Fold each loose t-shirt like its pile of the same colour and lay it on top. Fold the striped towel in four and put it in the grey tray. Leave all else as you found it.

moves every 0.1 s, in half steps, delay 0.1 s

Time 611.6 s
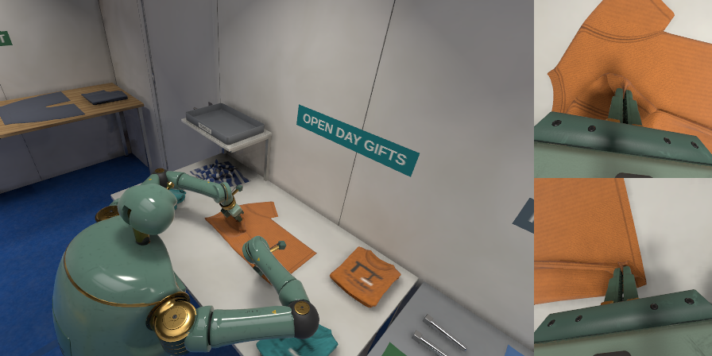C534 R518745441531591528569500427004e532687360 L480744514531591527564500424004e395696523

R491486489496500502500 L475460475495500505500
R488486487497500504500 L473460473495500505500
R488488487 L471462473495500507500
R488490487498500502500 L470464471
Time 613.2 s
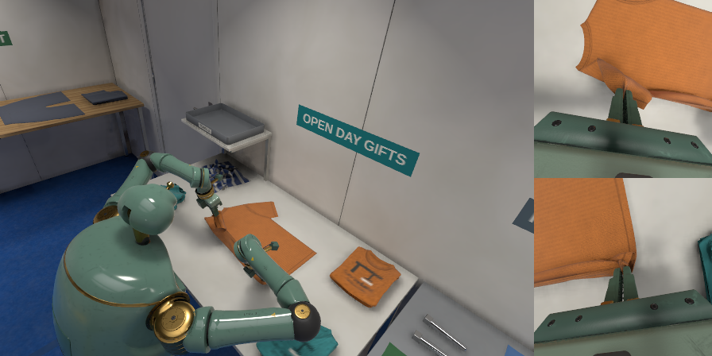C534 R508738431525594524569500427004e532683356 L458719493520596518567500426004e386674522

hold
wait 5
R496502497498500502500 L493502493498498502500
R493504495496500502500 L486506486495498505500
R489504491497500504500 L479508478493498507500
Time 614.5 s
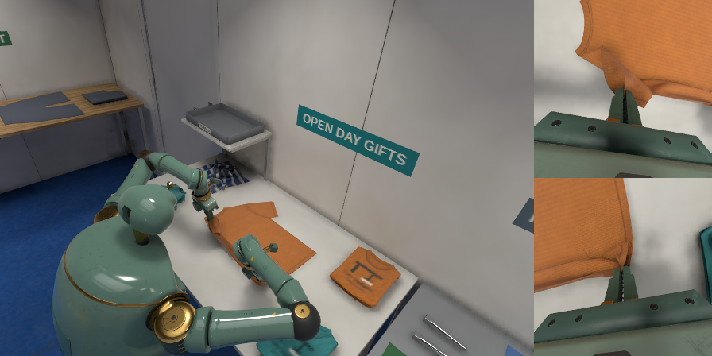C534 R506740429521596519568500427004e532683357 L452721487513598511569499428004e386673522

R486510486495500507500 L470522469489496511500
R486510488495500507500 L470522471491496509500
R486510488495500505500 L471526473493494507500
R489508489495500505500 L473526475495492507500
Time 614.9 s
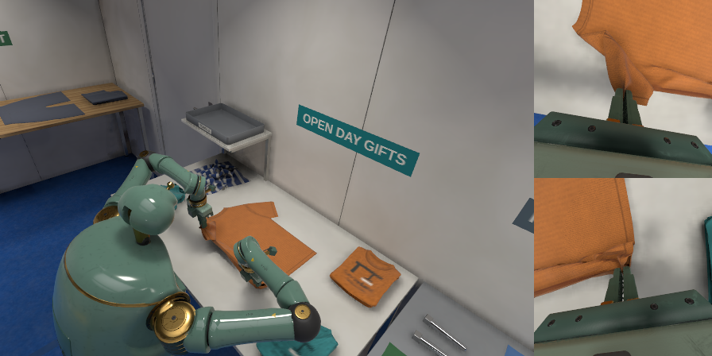C534 R503742427517597515568500427004e532684356 L445726481505600504571499430004e385674523

R491508489495500505500 L477524479495494507500
R493506491497500504500 L484520484495496505500
R495504493 L486516488496496502500
R498502496498500500500 L493508493
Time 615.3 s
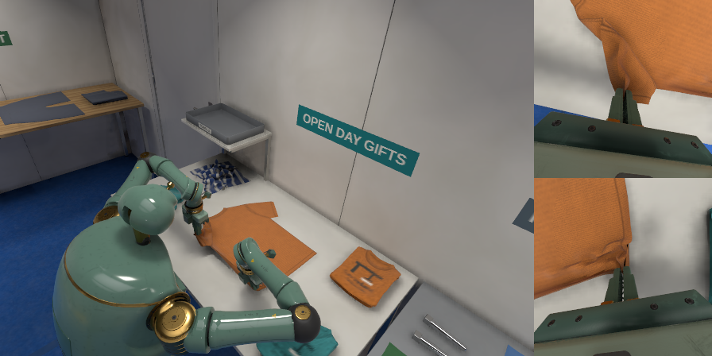C534 R501744424513598512568500427004e532685356 L440732476501600501574500433004e385676523

L498502496
hold
hold
hold
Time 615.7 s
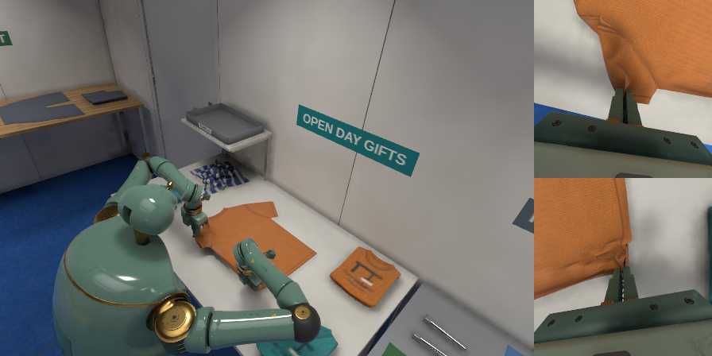C534 R501744424513599511568499427004e532685356 L440733475500600500575500434004e385677523

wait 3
R502494502499500504500 L505490505498500502500
R505490505495500507500 L509482511497502504500
R509486509493500509500 L516476518495504505500
R511484511491498511500 L521474524495504505500
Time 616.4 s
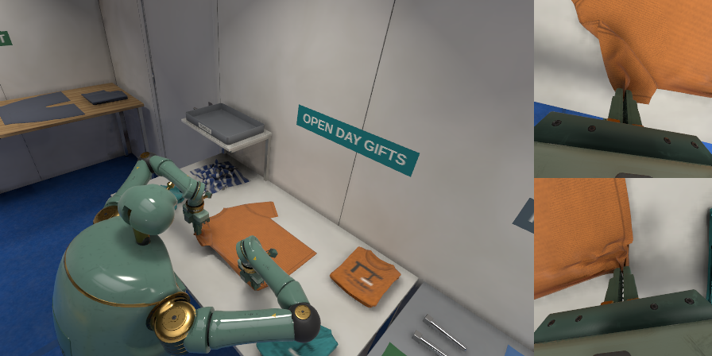C534 R502743425510599509568500427004e532685357 L441730477498600498574500433004e385676523

R514482512490498513500 L526476527495504507500
R514484512488500514500 L528478529495504507500
R514488512488500514500 L528484529493504507500
R514492512488500514500 L526490529493506507500
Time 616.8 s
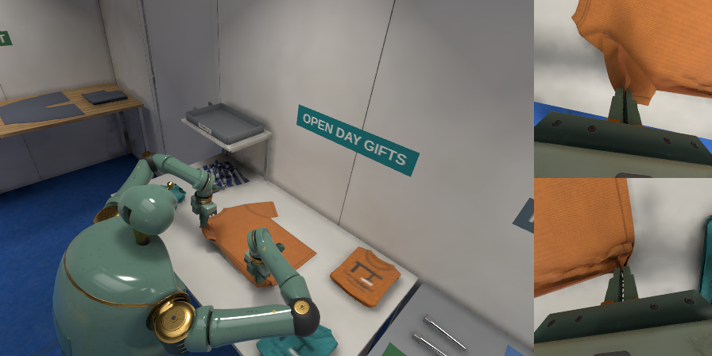C534 R505740428500600501568500427004e532683359 L447726483493600493572500431004e387675522

R514496512488500514500 L526496527493506507500
R511498511488500514500 L526504527493506507500
R511502511488500514500 L526514527493506507500
R511504509488500514500 L526524527491506507500
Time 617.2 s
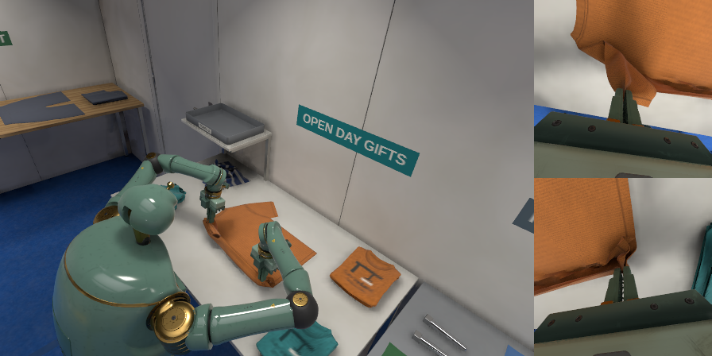C534 R508739430490599491569501427004e532682364 L453726489487598488569500427004e392676522

R511506509487500512500 L525530525491506507500
R511506511487500512500 L523532525493506507500
R511508511489500511500 L523530523495506505500
R509508511491500511500 L525528523495504505500
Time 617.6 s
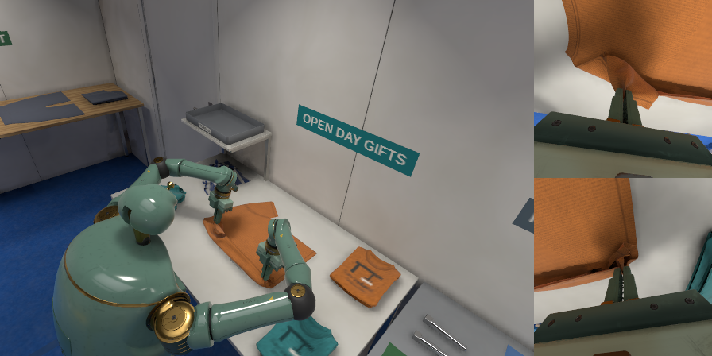C534 R510741433480596482568500427004e531683370 L458733495481597482565499424004e398681521

R511510511491500509500 L525528523495502505500
R511510511491500509500 L523530523494502503500
R511510511491500509500 L521530522494502503500
R511510511493500507500 L518526518496504502500
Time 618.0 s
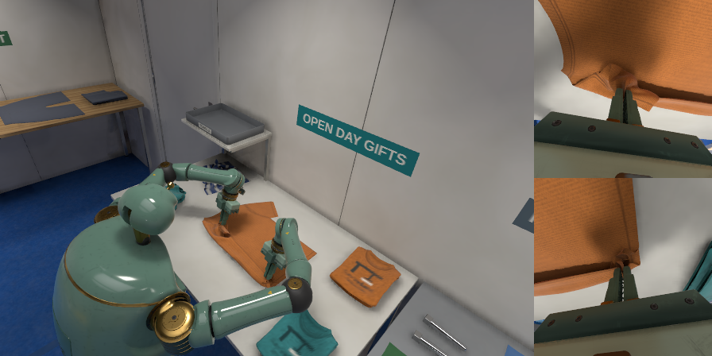C534 R513743435473593475568501427004e529684376 L463739500477595478564498423004e403685520

R509510507495500505500 L514522514498502502500
R505508505497500504500 L511516509498502502500
L505508505
R500500500498500500500 L500502502500500500500
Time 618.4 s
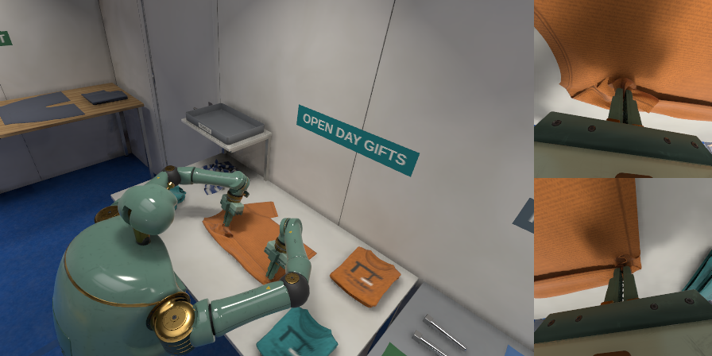C534 R515745437469591472568501427004e528685380 L466744503475594476562497422004e408689518

hold
hold
hold
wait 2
R504500501 L504500503
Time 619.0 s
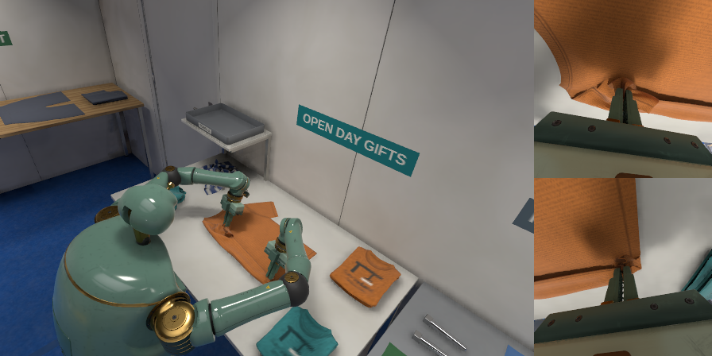C534 R515745437469591471568500427004e528685381 L466744503475594477563497422004e408689518

R506502503 L509502509
R509502505 L512504513
R507502505 L510504513500500498500
R507502505 L510504513
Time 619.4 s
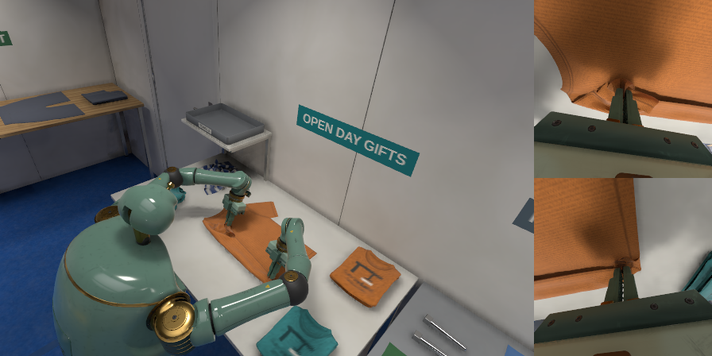C534 R516745438469590471568500427004e528685382 L468745505475594476562497422004e410690517

R506502503 L509504511
R504500501 L507502505
L502500502
R500498500
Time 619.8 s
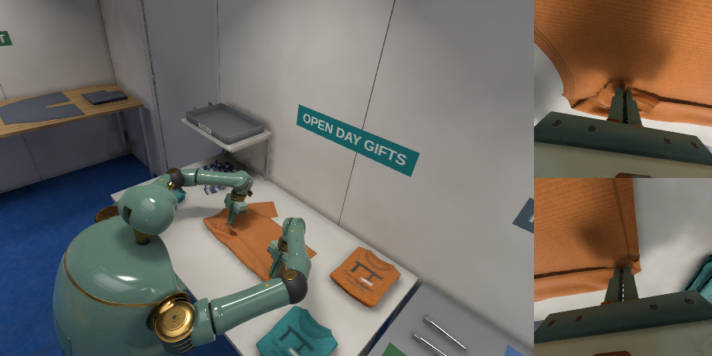C534 R518746439469591471568500427004e527685383 L470746507475594476562497422004e412691517

hold
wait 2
R500500498500500500532 L498498500500500500532
hold
hold
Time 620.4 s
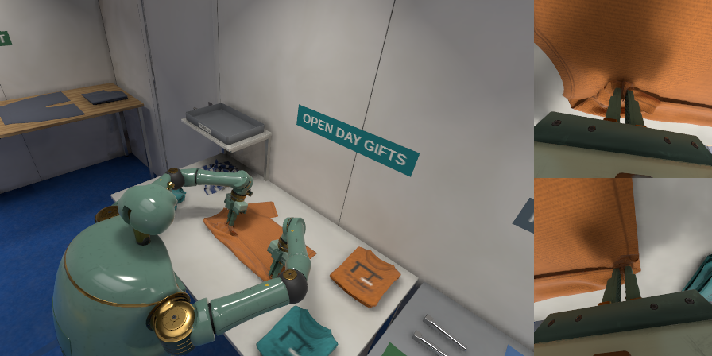C534 R518746439469591471568500427024e527685383 L470746507475594476562497422024e412691517

R498498500 L500498498
hold
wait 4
R502484502503500496500 L502484502504500498500
R507468505507500491500 L507466505507498493500
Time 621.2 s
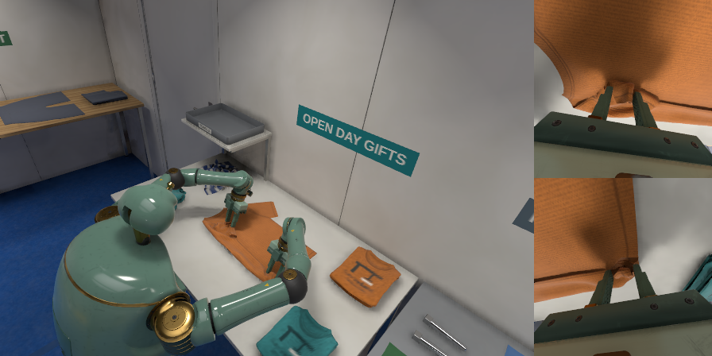C534 R518746439469591471568500427036e527685383 L470745507475594476562497422036e412691517

R511450509511500489500 L509450509511498491500
R514442512512498486500 L514444512515496488500
R518444518514498484500 L518444518516496486500
R523450519514500484500 L523448519518498484500
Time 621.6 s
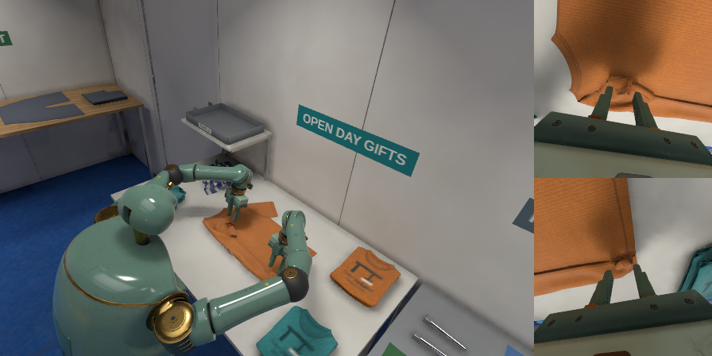C534 R520737441476595478569500427036e527679381 L473736509482597483564499423036e410685517

R527456523516500482500 L525456521520498481500
R529462525518500482500 L527462525519498477500e488484503
R531466526518500482500 L528466529519500475500
R534468528518500480500 L530468529519500475500
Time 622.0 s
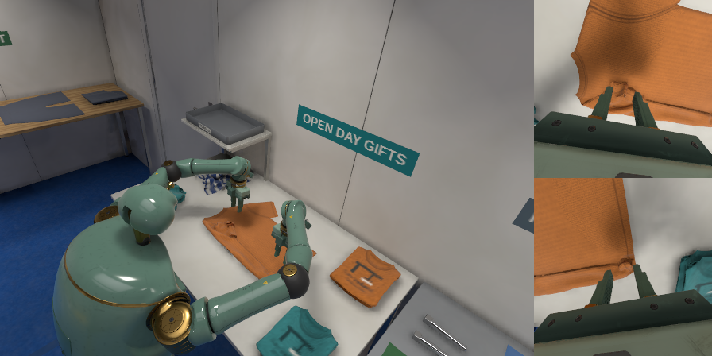C534 R526727446489599489569500428036e526674379 L478727514496600497565500424036e409681517

R536472532518500480500 L532472530521500477500
R536476534518500482500 L532476532521500477500
R536482534516500482500 L530482533519500477500
R534488532514500482500 L528486531517500478500
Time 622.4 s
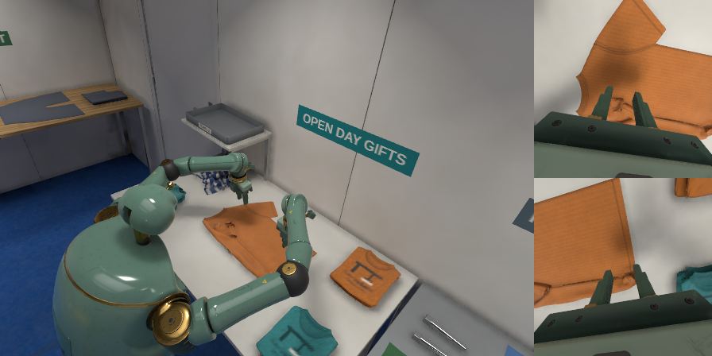C534 R533721453503600502569499428036e526671379 L485721521513599511564501424036e407681518

R527492527512500486500 L523490525514500482500
R523496519511500491500 L518494518511500489500
R513498510505500493500 L511496511505500493500
hold
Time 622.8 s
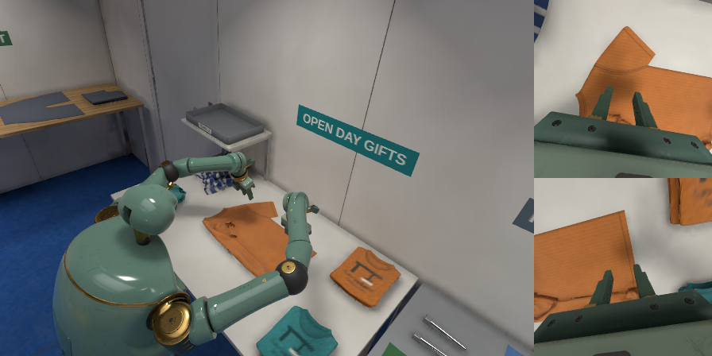C534 R540720459513599511569499427036e525672381 L491719527525595521564500424036e407683518

hold
L498500498
hold
hold
R505506505502500500500 L507506507501504496500
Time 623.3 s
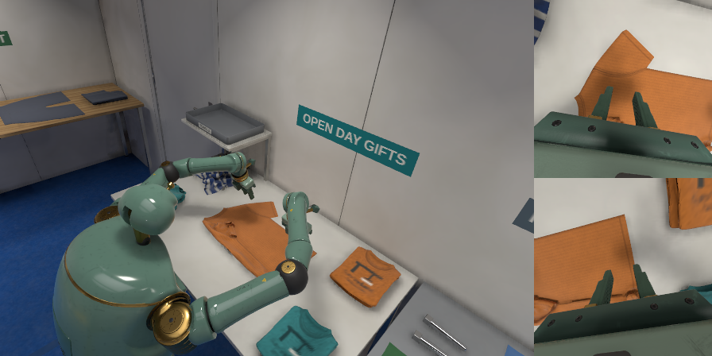C534 R541720459514598511569498427036e525672381 L491719527526594522564500423036e407684519

R514514512504500498500 L520514518503510494500
R523524521505500495500 L532524528505516491500
R528530529505500495500 L540530533506520487500
R530532533507500493500 L547534539508524483500
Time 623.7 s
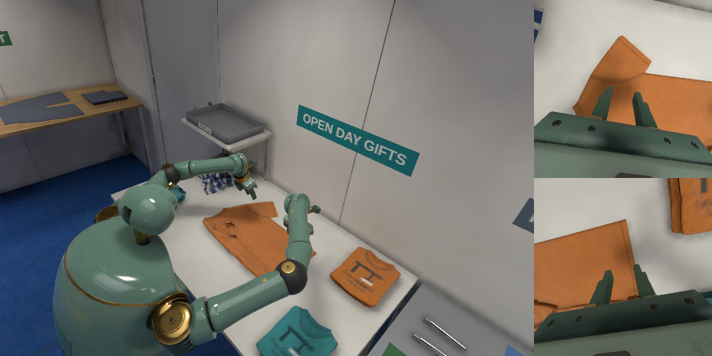C534 R543723462516598513569499427036e525674383 L495722531531593522559499419036e408688518

R532536534507502493500 L552536542510526483500
R536536534507502493500 L554536544510528483500e515534490
R536536534507500493500 L554536542510528481500e519530490
R532534532509500493500 L549534540508526481500
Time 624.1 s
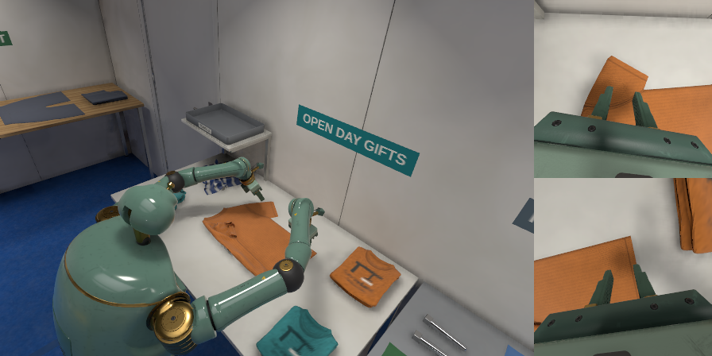C534 R551730469520596518568500427036e524680389 L506731540545587520542498409036e411696517

R530532531507500493500 L543532537508522483500
R525526525505500493500 L536524530506518487500
R516518518505500495500 L527516521505514489500
R509506507 L513508508503508494500
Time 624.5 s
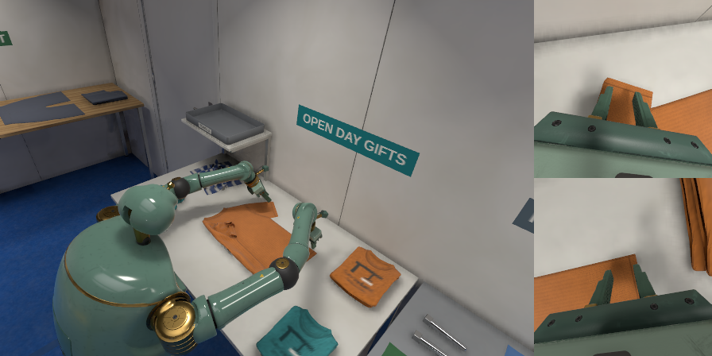C534 R557738476524595522568500427036e521686395 L515738548557581515527499404036e417701513

R502500502 L504502501
hold
hold
hold
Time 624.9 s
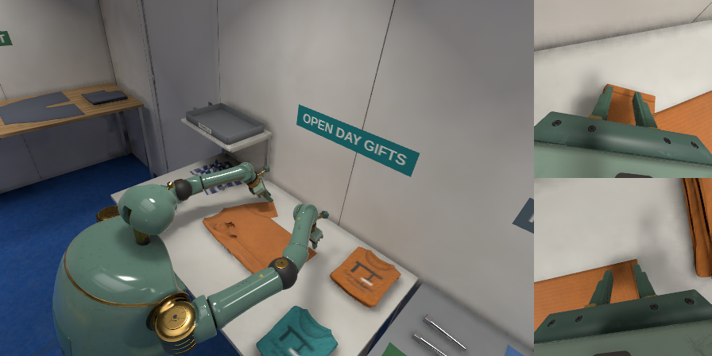C534 R558739477525594524568501427036e521687395 L517739549560579514523500403036e419702512

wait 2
L500496498
R500496500
hold
R498498500
hold
R500508500 L502506500
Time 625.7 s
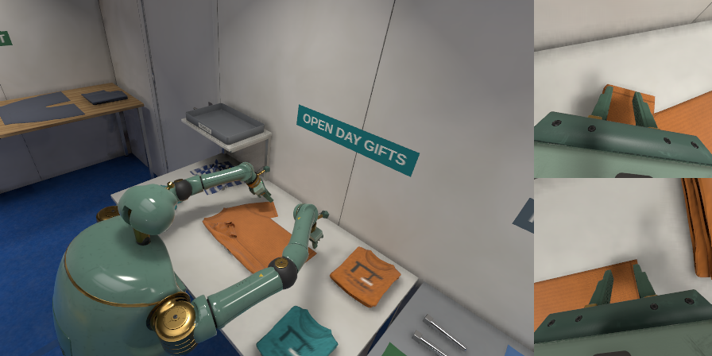C534 R559738477525594524568501427036e521687396 L517739549560579514523500403036e419702512

R504522503 L508520503
R507534505 L515532504
R509538507500498498500 L516532502
R507528505 L508520501
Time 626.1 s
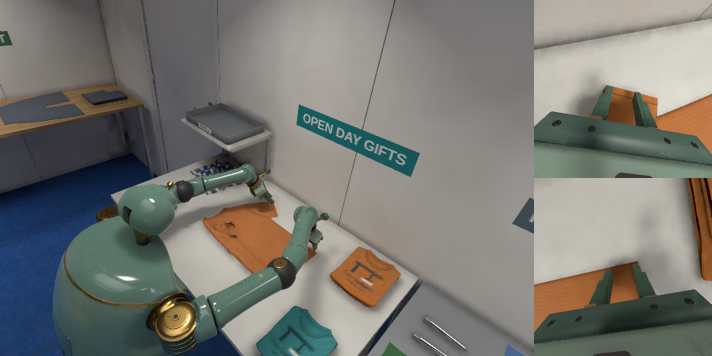C534 R559743478524594524568501427036e520689397 L519743550560579514523500403036e422703510

R502512502 L502506500
hold
hold
hold
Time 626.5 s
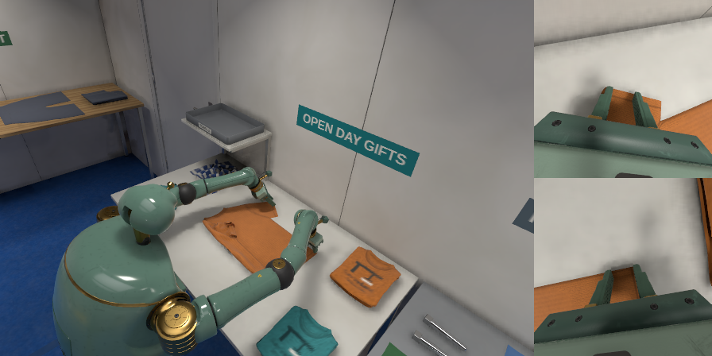C534 R560747479525594524569500428036e519692399 L520745550560579514523500403036e424703508

R498500500 L500500498
L498502498
R500502498
L498500500
R500500498 L500500498
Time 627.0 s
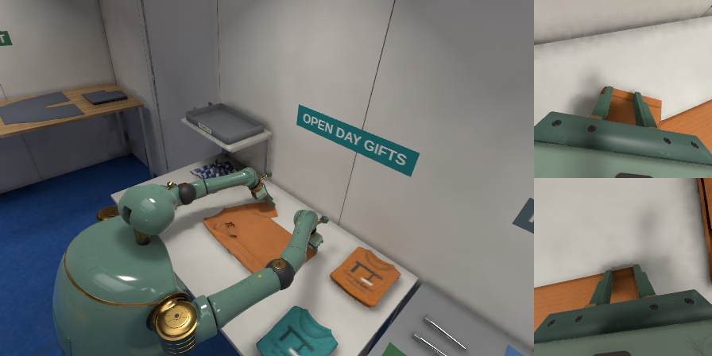C534 R560747479525594524569500428036e519692399 L520746550560579514523500403036e423704508

R498500500 L500502498
R498502500
hold
R500500498 L498500498
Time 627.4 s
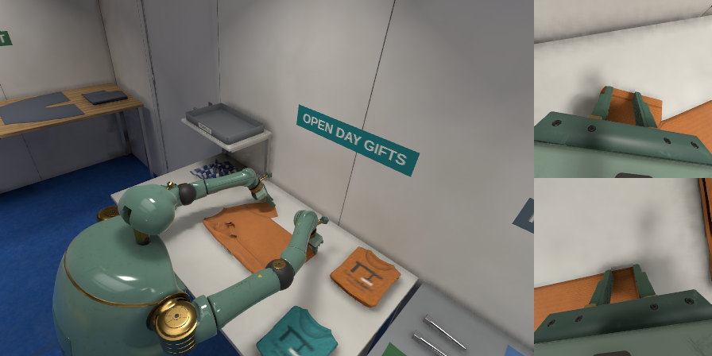C534 R560748479525594524569500428036e519692399 L520747550560579514523500403036e423704508

R500502498 L498502498
hold
L500500500
R498502500500500500495 L500502498502500500495
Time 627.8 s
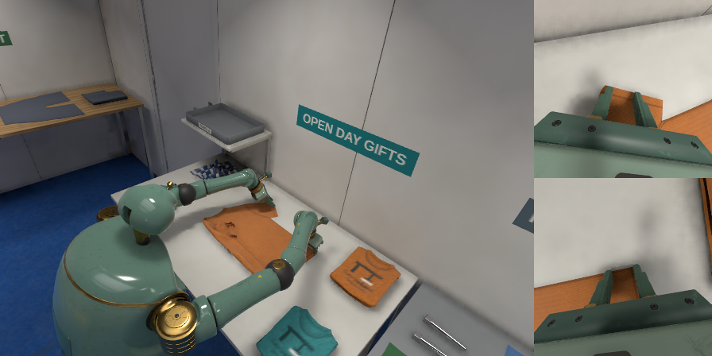C534 R560748479525594524569500428036e519692399 L520747550560579514523500403036e423705508

hold
R496504502500500500495 L498500500500500500494
R494504503 L498500500
R494502503500500500494 L498502500500500500494
